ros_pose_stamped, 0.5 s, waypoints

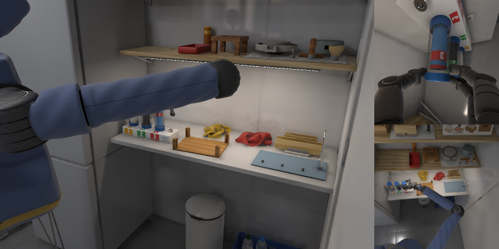R 842 266 187, 19 86 -48, -98 21 -1, 48, tips 0 -34 176, 15 38 177, -15 35 177. Base. Camera -46 -1044 652, 60 72 -34, 77 -64 0
pose: {position: {x: 0.8421, y: 0.2664, z: 0.1869}, orientation: {x: -0.542, y: 0.668, z: 0.318, w: 0.400}}
gripper: {position: 0.0482}
thumb: {thumb_x: 0.0000, thumb_y: -0.0341, thumb_z: 0.1759}
index: {index_x: 0.0152, index_y: 0.0380, index_z: 0.1768}
middle: {middle_x: -0.0152, middle_y: 0.0353, middle_z: 0.1768}
base: {forward: 0.0000, left: 0.0000, turn_left: 0.000}

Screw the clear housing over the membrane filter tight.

pose: {position: {x: 0.8381, y: 0.2669, z: 0.1879}, orientation: {x: -0.423, y: 0.749, z: 0.247, w: 0.446}}
gripper: {position: 0.0323}
thumb: {thumb_x: 0.0000, thumb_y: 0.0041, thumb_z: 0.1599}
index: {index_x: 0.0152, index_y: 0.0083, index_z: 0.1698}
middle: {middle_x: -0.0152, middle_y: 0.0129, middle_z: 0.1712}
